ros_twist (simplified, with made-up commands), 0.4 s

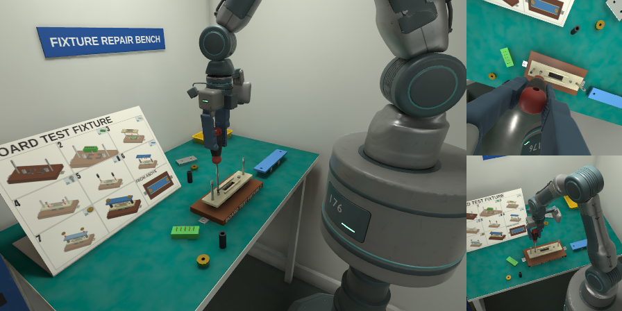R 413 -224 211, 1 0 -100, -76 -65 -1, 31. Base. Camera 589 408 483, -29 -85 -43, -95 32 0

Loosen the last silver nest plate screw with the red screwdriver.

twist: {linear: {x: 0.000, y: -0.003, z: 0.029}, angular: {x: 0.00, y: 0.00, z: 0.00}}
gripper: {position: 0.021}
cmd_vel: {linear: {x: 0.000, y: 0.000}, angular: {z: 0.000}}
